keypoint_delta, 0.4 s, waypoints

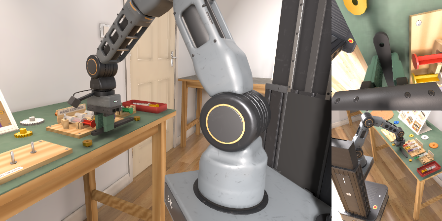R -192 228 703, 0 100 0, -88 0 47, 21. Base. Camera 259, 0 24 97, 100 -1 0

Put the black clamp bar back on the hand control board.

R468437517482501509519501490 B500500500
